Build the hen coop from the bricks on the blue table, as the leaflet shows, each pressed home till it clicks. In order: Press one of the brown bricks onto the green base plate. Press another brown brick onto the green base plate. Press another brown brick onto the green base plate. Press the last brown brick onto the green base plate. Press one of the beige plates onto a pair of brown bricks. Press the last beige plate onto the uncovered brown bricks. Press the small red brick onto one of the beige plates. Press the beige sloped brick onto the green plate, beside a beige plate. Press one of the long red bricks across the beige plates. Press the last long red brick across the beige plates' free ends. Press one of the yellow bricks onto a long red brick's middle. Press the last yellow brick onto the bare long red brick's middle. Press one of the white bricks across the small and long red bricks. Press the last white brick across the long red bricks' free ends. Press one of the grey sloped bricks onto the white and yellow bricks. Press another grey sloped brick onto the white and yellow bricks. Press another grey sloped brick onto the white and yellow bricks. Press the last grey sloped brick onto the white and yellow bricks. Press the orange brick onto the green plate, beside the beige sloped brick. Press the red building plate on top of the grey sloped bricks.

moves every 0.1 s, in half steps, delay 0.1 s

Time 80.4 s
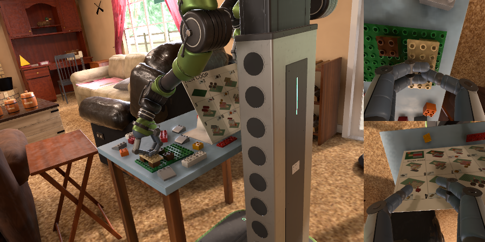C519 R566542560500600500425500434044t500469646i512530647m488530647e614494489 L457607470499600500421499439000t500504626i512500626m488499626e515503425

Rt500475503i500528503m500528503
Rt500463500i500538500m500538500
Rt500471498i500528498m500528498
Rt500480496i500518496m500518496
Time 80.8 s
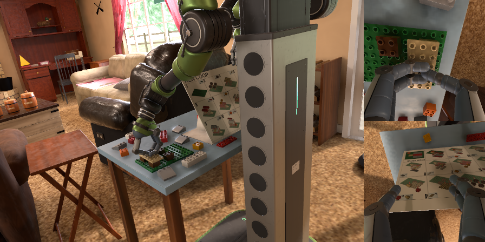C519 R566542560500600500425500434115t500434648i512566649m488566649e614494489 L457607470499600500421499439000t500504626i512499626m488499626e515503425

hold
Rt500496499
hold
R489494509501498501500t500509500i500492500m500492500 L503514494
R477484528506494505500t500512500i500488500m500488500 L500500497
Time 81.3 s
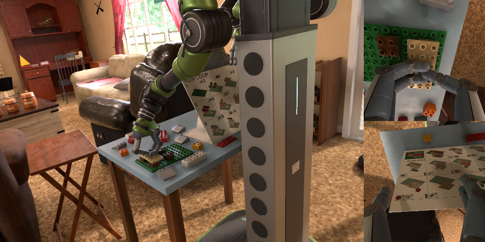C519 R566542560500600500425500434126t500425646i512573647m488573647e614494489 L457607470499600500421499439000t500504626i512499626m488499626e515503425

R458476557512494511500t500511500i500489500m500489500 L501490499
R439476585517498516500t500511499i500490499m500490499 L501484499
R427492607520512522500t500511500i500489500m500489500 L500472500500498500500i500504498m500504498
R424522616521534525500t500511500i500489500m500489500 L499454501500496500500i500504498m500504498
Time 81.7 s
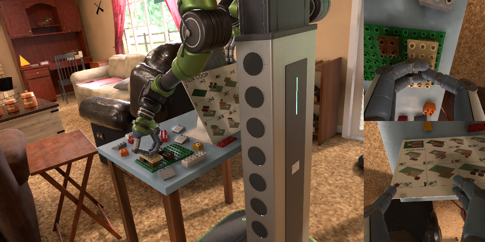C519 R558538571493600507426499432099t500441646i512557647m488557647e604500494 L457605470500600499421499439000t500504627i512498629m488498629e516502424

R431550608516556529500t500512500i500488500m500488500 L499428504497494500500t500495497
R438570598511574529500t500511496i500489495m500489495 L495398506493492499500i500503498
R449580584504586531500t500511492i500488491m500488491 L488374510493488499500
R454584572498594531500t500513485i500487485m500487485 L479358513493488499500m500504498
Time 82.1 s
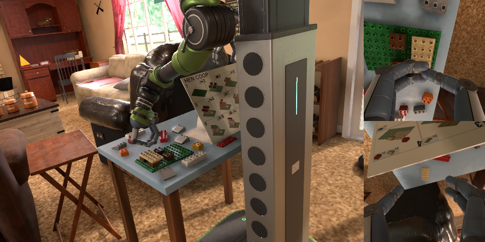C519 R546547589481596520409490460069t500456644i512542644m488542644e591506506 L456591470500600497423498436000t500504627i512498629m488498629e518500421

R461582562492598531500t500512487i500489488m500489488 L468354514493486499500
R465578555488600533500t500503499i500499500m500499500 L455356513493488499500
R469574548484600534500t500509497i500494498m500494498 L438362508493488499500
R472572545481602535500t500500499i500501499m500501499 L422370498494490500500
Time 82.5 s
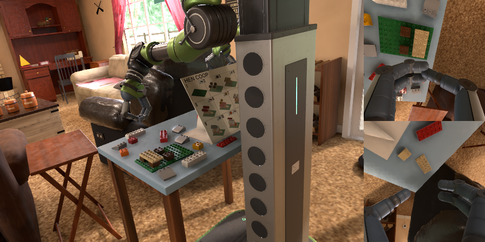C519 R539561601477593528406471518048t500467633i512532634m488532634e582508518 L450567473501600494429496430000t500504627i512498629m488498629e518502425

R474568539478602532500t500509494i500493496m500493496 L409380486497494500500
R477564536476602532500t500499498i500500498m500500498 L400390472501498499500
R477560530474602531500 L400396458506504500500
R478556529471602531500 L408400446507510501500
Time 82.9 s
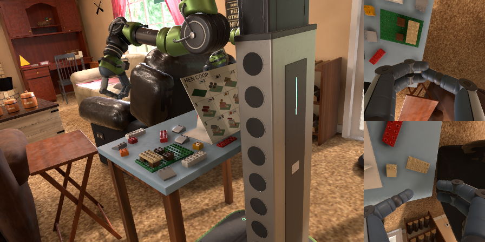C519 R534573608477592530441462571038t500472629i512528631m488528631e576509528 L435546470502600493431496428000t500504627i512498629m488498629e514506438

R480554525470602526500 L426408444509514503500
R482552522468604525500 L449424452507514504500
R484552517468604522500 L471448467506510503500
R483554515468604519500 L487474482503506503500
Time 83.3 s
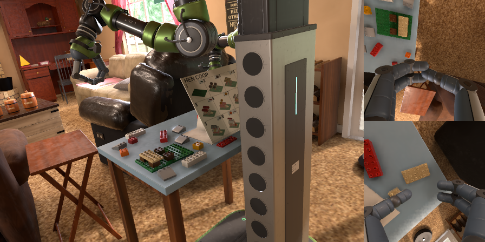C519 R530583612480594527500473596042t500470629i512529631m488529631e573508536 L422531462501600499426500433000t500504627i512498629m488498629e510507446

R486558512467604515500 L497490492
R489560509466604510500
R490560505465604503500
R493560502464600494500
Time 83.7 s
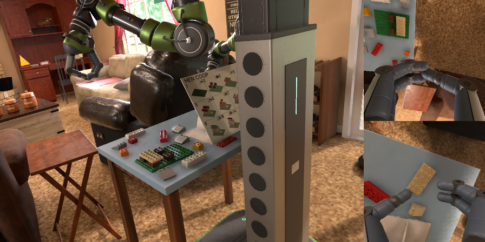C519 R528593614487598518559493580042t500470629i512529631m488529631e571507543 L421529461500600500424500434000t500504627i512498629m488498629e509507447

R494552500467588491500
R497542500473570488500
R499526499483546492500
R499512499491524495500
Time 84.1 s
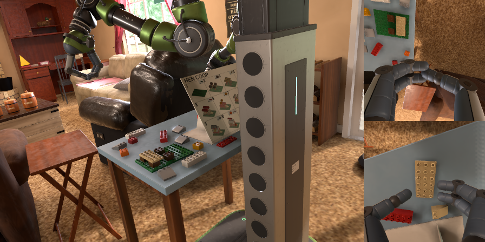C519 R527603614498600502591501541042t500470629i512529631m488529631e569505550 L421529461500600500425500434000t500504627i512498629m488498629e509507446

hold
R501500499
hold
hold
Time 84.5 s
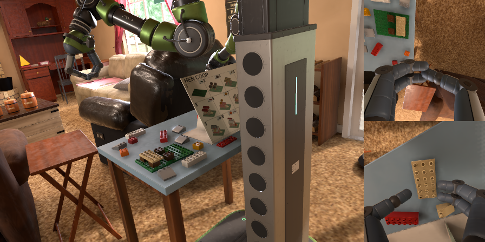C519 R527604614500600500594500535042t500470629i512529631m488529631e568505550 L421529461500600500425500434000t500504627i512498629m488498629e509507446

hold
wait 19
R504512498500498500500
R507528498500494500500
R507540498
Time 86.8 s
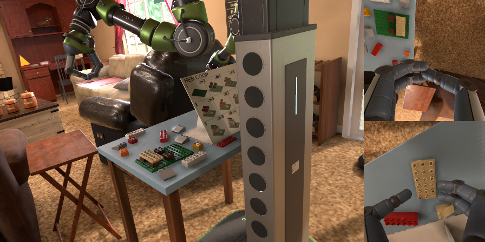C519 R527606614500600500593500537042t500470629i512529631m488529631e568504551 L421529461500600500425500434000t500504627i512498629m488498629e509507446

R506540500 L501500499
R504532498
R501520499
R501510499
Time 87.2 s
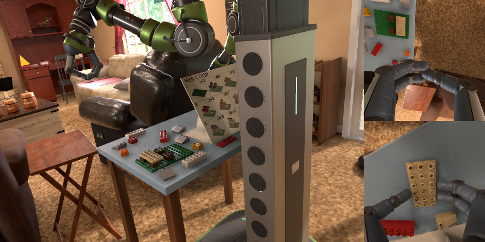C519 R528612614500600500593500538042t500470629i512529631m488529631e566502557 L421529461500600499425499434000t500504627i512498629m488498629e509507446

hold
hold
Rt500504500i500496500m500496500
Rt500512500i500488500m500488500
Rt500503499i500498499m500498499
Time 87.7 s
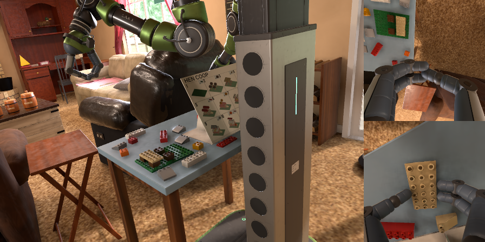C519 R528612614500600500593500538038t500472629i512527631m488527631e566502558 L421529461500600500425500434000t500504627i512498629m488498629e510507446

Rt500502500i500498500m500498500
Rt500502499i500498499m500498499
Rt500507498i500495499m500495499
Rt500510496i500492498m500492498
Rt500511495i500492497m500492497
hold
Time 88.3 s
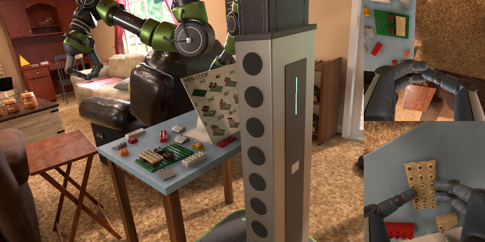C519 R528612614500600500593500538029t500477629i512523631m488523631e566502558 L421529461500600500425500434000t500504627i512498629m488498629e509507446

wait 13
R500496497
R500492497
R501482499
R501470499
R498456496500496500500
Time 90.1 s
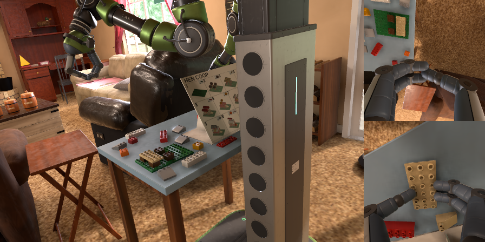C519 R528611614500600500593500538029t500477629i512523631m488523631e567503555 L421529461500600499425499434000t500504627i512498629m488498629e509507446

R490446488500492497500
R466444466500486497500
R444450437500482494500
R426458412498480496500
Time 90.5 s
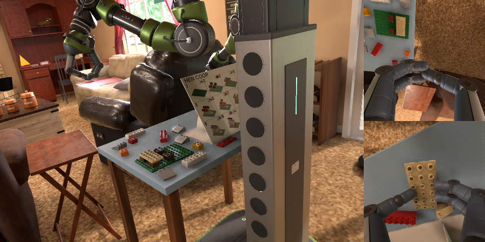C519 R525602611501600500590499543029t500477629i512523631m488523631e568506546 L421529461500600499425499434000t500504627i512498629m488498629e510507446

R419466399500482497500
R419472394499484499500
R423478389499486499500
R426482386499488499500
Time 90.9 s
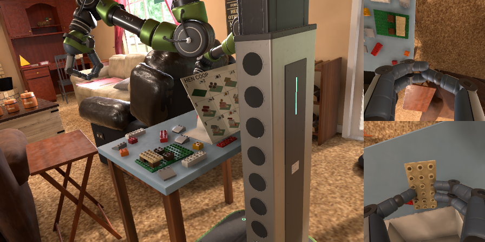C519 R511596594504600500585496552029t500477629i512523631m488523631e569508536 L421529461500600499425499434000t500504627i512498629m488498629e509507446

R428486383499488499500
R430486385500490500500
R433488385499490501500
R434490383499490501500
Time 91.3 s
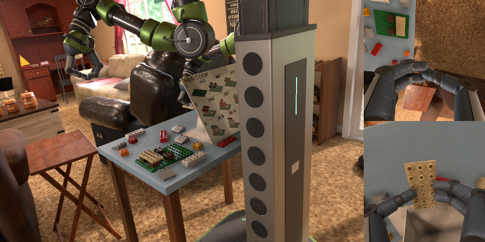C519 R498594574505600501581495558029t500477629i512523631m488523631e571508530 L421529461500600499425499434000t500504627i512498629m488498629e509507446

R435492382497490500500
R437492380497490500500
R438494379497490500500
R440496377499492501500
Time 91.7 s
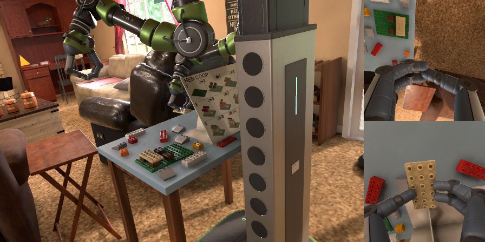C519 R487592554506600500577495563029t500477629i512523631m488523631e570508528 L421529461500600499425500434000t500504627i512498629m488498629e509507446

R442498377499492501500
R447498376499492501500
R449500373499492501500
R454502371499494501500
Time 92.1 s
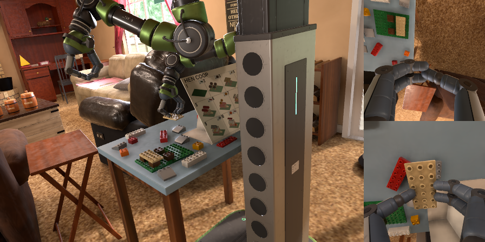C519 R477592532506600501574495567029t500477629i512523631m488523631e566508526 L421529461500600499425500434000t500504627i512498629m488498629e509507446

R456504371499496501500
R463506370499496501500
R470508368
R482512365497498503500
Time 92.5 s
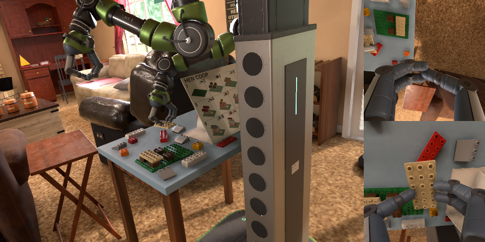C519 R470593510506600501572495569029t500477629i512523631m488523631e559507523 L421529461500600499425500434000t500504627i512498629m488498629e509507446

R492516366499502504500
R505526373499508507500
R513536386499514507500
R514540420497516509500
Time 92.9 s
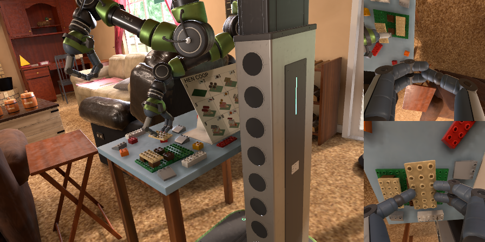C519 R468597487504600501574496568029t500477629i512523631m488523631e555506518 L421529461500600500425500434000t500504627i512498629m488498629e509507446

R511538456499514507500
R508528483499510504500
hold
hold
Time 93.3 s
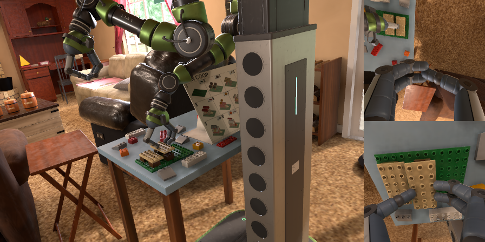C519 R469603479501600500579499562029t500477629i512523631m488523631e554505516 L421529461500600500425500434000t500504627i512498629m488498629e509507446

hold
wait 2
R503498503
hold
hold
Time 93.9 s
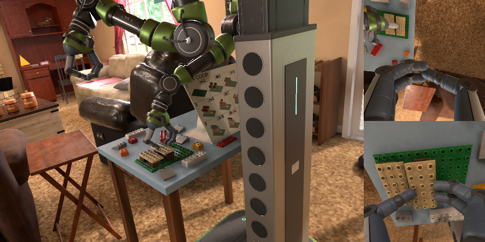C519 R469603479501600500579499561029t500477629i512523631m488523631e554506516 L421529461500600500425500434000t500504627i512498629m488498629e509507446

hold
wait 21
R498500496500502503500
R494504492500504503500
R494506492
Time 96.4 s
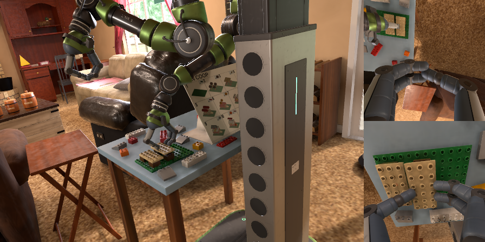C519 R469603479500600500580500561029t500477629i512523631m488523631e554505516 L421529461500600500425500434000t500504627i512498629m488498629e509507446

R497508497499502501500
R501508499
R503506500
R503504503
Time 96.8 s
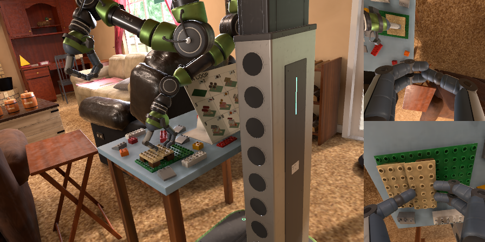C519 R468605478500600500580501560029t500477629i512523631m488523631e552505515 L421529461500600500425500434000t500504627i512498629m488498629e509507446

hold
R500500503
R500500500
R500500497
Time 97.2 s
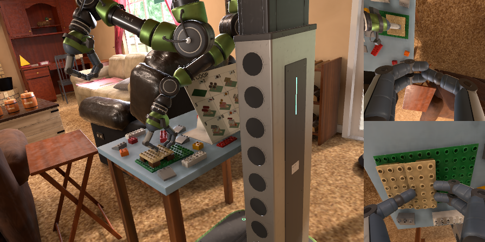C519 R468605478500600500580501560029t500477629i512523631m488523631e552505515 L421529461500600500425500434000t500504627i512498629m488498629e509507446

R501500496
R504500496
R507500498
hold
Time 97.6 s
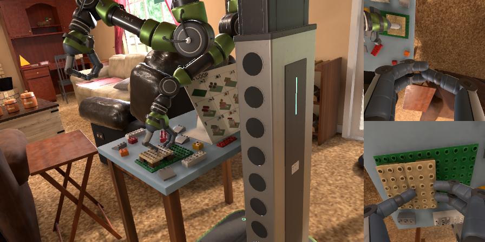C519 R468605478500600500580501560029t500477629i512523631m488523631e552505515 L421529461500600500425500434000t500504627i512498629m488498629e509507446

R506502503
hold
R503506503
R506508503
R506512503
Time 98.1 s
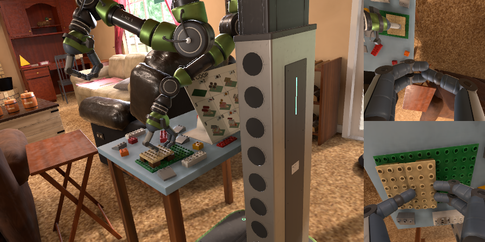C519 R468605478499600499580501560029t500477629i512523630m488523630e552505515 L421529460500600500425500434000t500504627i512498629m488498629e509507446

hold
hold
hold
R506510503
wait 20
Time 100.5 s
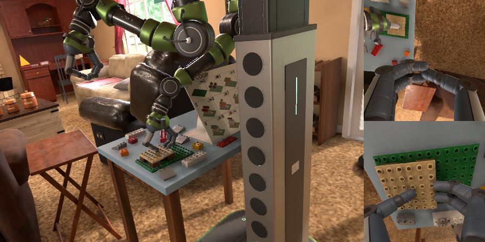C519 R469605478499600499580501560029t500476629i512523630m488523630e552505515 L421529461500600500425500434000t500504627i512498629m488498629e509507446

R504504501
R503500500500500500500t500508497i500494499m500494498
Rt500503499i500498500m500498500
Rt500499500i500501500m500501500
R503500500t500498500i500502500m500502500
Rt500496500i500504500m500504500
Ri500503500
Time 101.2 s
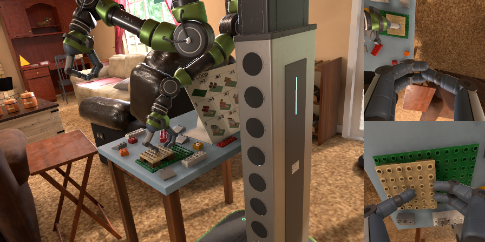C519 R469606478499600499580501560031t500475629i512524630m488524630e552505515 L421529461500600500425500434000t500504627i512498629m488498629e509507446

R501498499
hold
hold
R503490500i500501500
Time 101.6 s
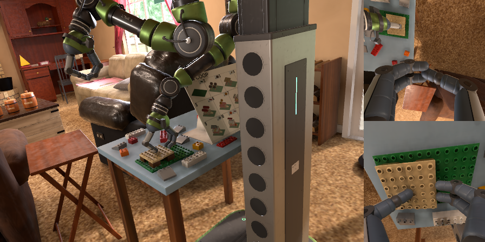C519 R469605478499600499580501560037t500472629i512526630m488527630e552505515 L421529461500600500425500434000t500504627i512498629m488498629e509507446

R503484500i500501501
R506484503
R506490505501498501500
R506496505
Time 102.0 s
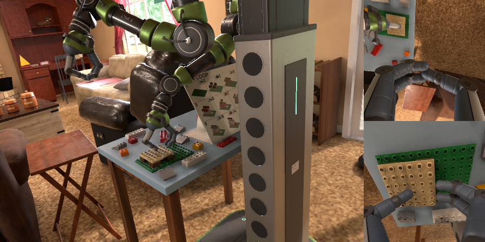C519 R469603478499600500580501560037t500472629i512527631m488527630e554506516 L421529461500600500425500434000t500504627i512498629m488498629e509507446

R506500505501496499500
hold
hold
hold
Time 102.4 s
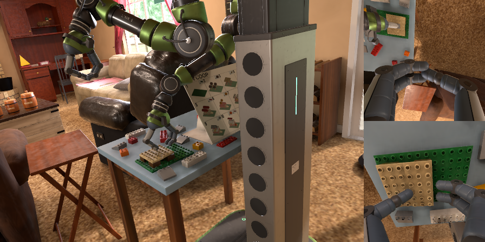C519 R469603479500600500579500561037t500472629i512527631m488527630e554506516 L421529461500600500425500434000t500504627i512498629m488498629e509507446

Rt500504500i500496500m500496500
Rt500505500i500495500m500495500
Rt500505500i500495500m500495500
Rt500505500i500495500m500495500
Rt500505500i500495500m500495500
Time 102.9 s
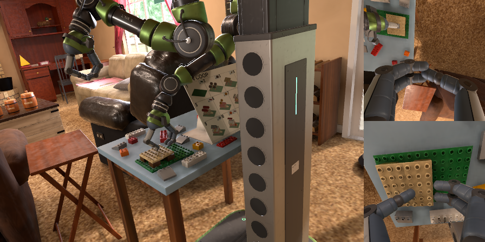C519 R469603479500600500579500561028t500477629i512522631m488522630e554506516 L421529461500600500425500434000t500504627i512498629m488498629e509507446

Rt500505500i500495500m500495500
Rt500505500i500495500m500495500
Rt500505500i500495500m500495500
Rt500505500i500495500m500495500
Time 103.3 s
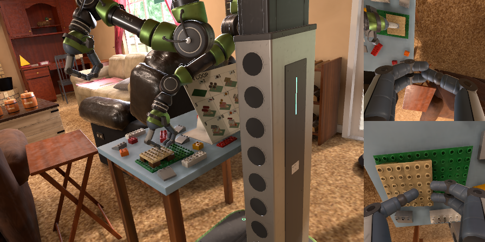C519 R469603479500600500579500561016t500483629i512516631m488516630e554506516 L421529461500600500425500434000t500504627i512498629m488498629e509507446

Rt500505500i500495500m500495500
Rt500505500i500495500m500495500
Rt500505500i500495500m500495500
Rt500505500i500495500m500495500
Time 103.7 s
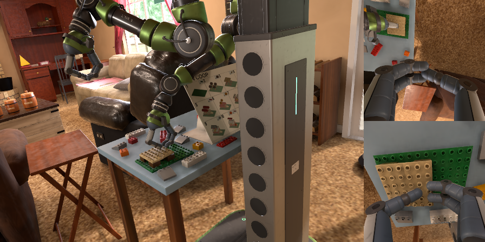C519 R469603479500600500579500561004t500490629i512511631m488510630e554506516 L421529461500600500425500434000t500504627i512498629m488498629e509507446

Rt500505500i500495500m500495500
R503500500t500501499i500499499m500499499
R503506500t500504497i500497498m500497498
R503514500t500507495i500494496m500495497
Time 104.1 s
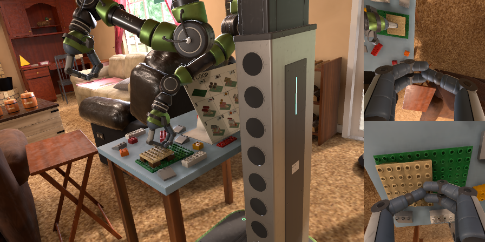C519 R469603479500600500579500561000t500494629i512506630m488506630e554506516 L421529461500600500425500434000t500504627i512498629m488498629e509507446

R504522501t500509495i500493497m500493497
R509526503t500507496i500494497
R513528504
R519534506
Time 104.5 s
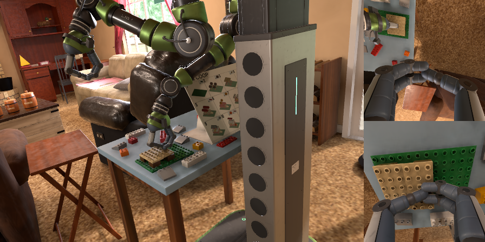C519 R470606479499600500579500561000t500498626i512503627m488503627e553505515 L421529461500600500425500434000t500504627i512498629m488498629e509507446

R517532505
hold
Ri500497502
Rm500498502
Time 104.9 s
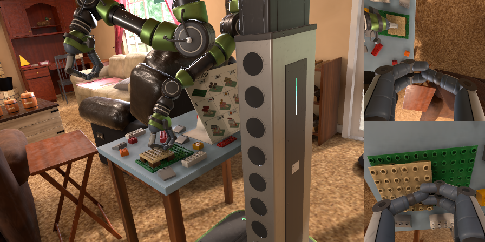C519 R470607479498600500579501561000t500498625i512502625m488502625e553505515 L421529461500600500425500434000t500504627i512498629m488498629e509507446

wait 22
Lt500496499i500503500m500503500
Lt500506508i500495505m500495505
Lt500533521i500472520m500472520
Lt500549521i500445519m500445519
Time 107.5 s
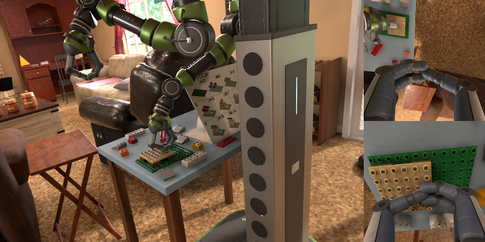C519 R470607479498600500579501561000t500498625i512502625m488501625e553505515 L421529461500600500425499434000t500507632i512495633m488495633e509507446

Lt500561508i500438510m500438510
Li500459500m500459500
Li500480496m500480496
Ri500498502 Lt500509498i500490497m500490497
